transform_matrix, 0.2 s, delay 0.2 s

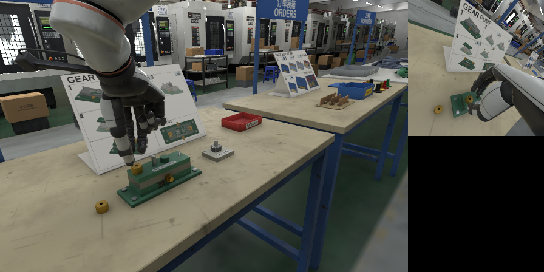R 649 337 118, -1 0 -100, 86 -50 0, 34, tips 21 39 176, 34 94 178, 9 95 178, -14 57 94, -30 55 84. Camera 150 441 336, 80 -47 -36, -52 -86 -4
matrix: 0.503 0.864 -0.007 0.649 0.864 -0.503 -0.004 0.337 -0.007 -0.004 -1.000 0.118; gripper: 0.034; thumb: 0.021 0.039 0.176; index: 0.034 0.094 0.178; middle: 0.009 0.095 0.178; ring: -0.014 0.057 0.094; little: -0.030 0.055 0.084

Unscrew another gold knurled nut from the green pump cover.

matrix: 0.503 0.864 -0.007 0.654 0.864 -0.503 -0.004 0.333 -0.007 -0.004 -1.000 0.097; gripper: 0.027; thumb: 0.021 0.045 0.175; index: 0.034 0.091 0.177; middle: 0.009 0.091 0.177; ring: -0.014 0.057 0.093; little: -0.029 0.055 0.084
